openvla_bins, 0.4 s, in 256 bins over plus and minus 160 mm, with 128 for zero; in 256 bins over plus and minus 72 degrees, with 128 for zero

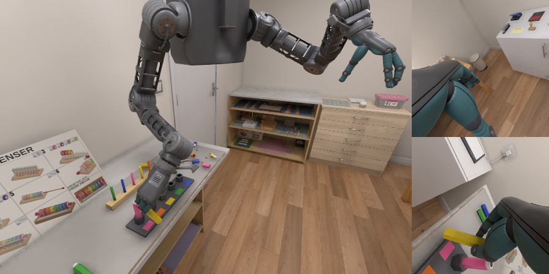R -188 226 587, -44 75 49, -27 41 -87, 6, tips 15 31 125, 17 59 125, 7 45 63, -10 43 56. L 472 -168 550, 1 90 43, -56 -35 75, 96, tips 15 12 123, 21 -106 124, 4 -106 125, -13 -107 122. Base. Camera 570, -1 -90 -43

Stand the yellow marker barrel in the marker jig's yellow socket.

160 91 167 137 101 162 0 128 128 128 128 128 128 128 128 128 128 128 128 128 128 128 128 128 128 255 128 128 128 128 128 128 128 128 128 128 128 128 128 128 128
